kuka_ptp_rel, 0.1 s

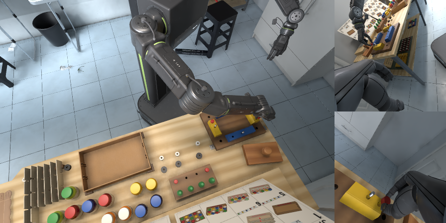R joints 81 17 -109 69 91 -29 -2, 602 8 46, 1 0 -100, 59 81 1, 7, tips 13 24 104, 13 49 105, 6 38 53, -8 36 47, -18 35 43. L joints 87 74 -112 86 132 -54 -86, 459 381 75, 0 1 -100, -25 97 1, 50, tips 13 -8 105, 20 -71 105, 5 -70 106, -8 -34 55, -18 -33 50. Torso joints 673. Base. Camera 497 -561 845, -29 33 -90, 76 65 -1

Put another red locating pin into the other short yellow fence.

R: PTP_REL {A1 -0.23, A2 -0.05, A3 0.08, A4 -0.26, A5 0.06, A6 0.06, A7 -0.28}
R: GRIP(0.0)
L: GRIP(50.6)
